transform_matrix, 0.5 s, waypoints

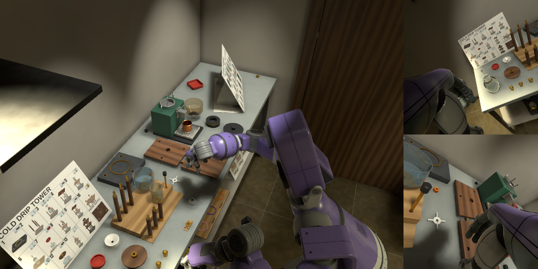R 487 -390 146, -15 -11 -98, 57 -82 0, 37, tips 15 21 125, 24 72 125, 6 73 126, -10 40 66. L 418 250 385, 0 0 -100, -99 15 0, 43, tips 15 -18 124, 24 -75 126, 6 -76 125, -10 -40 66. Base. Camera 398 785 1313, 4 -77 -64, -100 -6 1
right matrix: 0.808 0.568 -0.153 0.487 0.559 -0.823 -0.106 -0.390 -0.186 0.000 -0.983 0.146; gripper: 0.037; thumb: 0.015 0.021 0.125; index: 0.024 0.072 0.125; middle: 0.006 0.073 0.126; ring: -0.010 0.040 0.066
left matrix: -0.149 -0.989 0.004 0.418 -0.989 0.149 -0.003 0.250 0.002 -0.004 -1.000 0.385; gripper: 0.043; thumb: 0.015 -0.018 0.124; index: 0.024 -0.075 0.126; middle: 0.006 -0.076 0.125; ring: -0.010 -0.040 0.066
base: 0.000 0.000 0.000

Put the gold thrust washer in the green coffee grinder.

right matrix: 0.436 0.900 -0.018 0.497 0.899 -0.437 -0.022 -0.203 -0.028 -0.007 -1.000 0.113; thumb: 0.015 0.020 0.125; middle: 0.006 0.073 0.125
left matrix: -0.149 -0.989 0.003 0.418 -0.989 0.149 -0.003 0.250 0.002 -0.004 -1.000 0.384; gripper: 0.042; thumb: 0.015 -0.019 0.124
